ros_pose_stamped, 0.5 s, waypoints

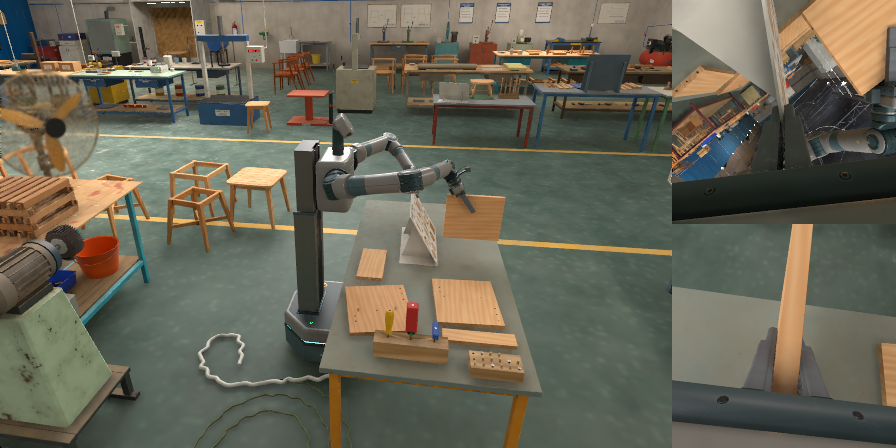R 761 -136 254, 57 -1 -82, -2 -100 0, 18. L 480 89 221, 9 -98 -15, 86 0 50, 3. Base. Camera 434 -2355 1220, -15 89 -44, 99 16 -1
right_pose: {position: {x: 0.7608, y: -0.1356, z: 0.2543}, orientation: {x: 0.954, y: -0.010, z: 0.301, w: 0.004}}
right_gripper: {position: 0.0179}
left_pose: {position: {x: 0.4796, y: 0.0888, z: 0.2205}, orientation: {x: 0.643, y: 0.405, z: -0.296, w: 0.579}}
left_gripper: {position: 0.0029}
base: {forward: 0.0000, left: 0.0000, turn_left: 0.000}

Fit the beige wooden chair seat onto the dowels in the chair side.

right_pose: {position: {x: 0.7603, y: -0.1357, z: 0.2568}, orientation: {x: 0.953, y: -0.010, z: 0.303, w: 0.003}}
right_gripper: {position: 0.0002}
left_pose: {position: {x: 0.4745, y: 0.0215, z: 0.2206}, orientation: {x: 0.652, y: 0.386, z: -0.310, w: 0.575}}
left_gripper: {position: 0.0054}
base: {forward: 0.0001, left: 0.0001, turn_left: 0.000}
